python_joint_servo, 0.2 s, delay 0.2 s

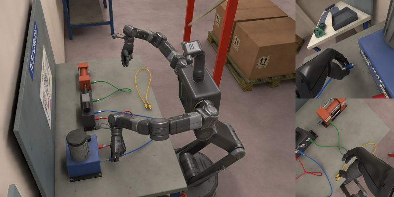R joints 112 77 -72 105 -74 111 -63, 389 -356 1113, 4 69 -73, 19 -72 -67, 31, tips 15 24 124, 24 70 126, 6 70 125, -10 40 66, -21 39 59. L joints 111 22 -122 83 -97 96 -22, 566 225 906, 21 3 -98, 12 -99 0, 11, tips 15 -33 124, 24 -59 126, 6 -58 124, -10 -43 56, -22 -42 51. Torso joints 248. Base. Camera 604 1239 2264, -17 -72 -67, -98 21 1
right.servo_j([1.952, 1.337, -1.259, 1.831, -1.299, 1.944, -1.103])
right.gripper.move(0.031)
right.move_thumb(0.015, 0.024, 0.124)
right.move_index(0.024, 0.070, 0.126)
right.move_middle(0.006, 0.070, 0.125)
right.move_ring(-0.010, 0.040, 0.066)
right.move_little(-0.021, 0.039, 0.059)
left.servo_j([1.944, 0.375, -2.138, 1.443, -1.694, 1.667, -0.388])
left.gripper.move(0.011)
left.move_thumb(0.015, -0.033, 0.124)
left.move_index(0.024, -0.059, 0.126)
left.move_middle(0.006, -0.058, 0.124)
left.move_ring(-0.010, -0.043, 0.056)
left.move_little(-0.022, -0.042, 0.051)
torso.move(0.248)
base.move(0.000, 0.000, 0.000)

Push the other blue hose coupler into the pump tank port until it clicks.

right.servo_j([1.953, 1.337, -1.259, 1.832, -1.298, 1.944, -1.102])
right.move_thumb(0.015, 0.023, 0.124)
right.move_index(0.023, 0.070, 0.126)
right.move_middle(0.005, 0.069, 0.125)
left.servo_j([1.917, 0.340, -2.132, 1.328, -1.699, 1.648, -0.452])
left.gripper.move(0.000)
left.move_thumb(0.018, -0.052, 0.118)
left.move_index(0.022, -0.048, 0.122)
left.move_middle(0.006, -0.050, 0.121)
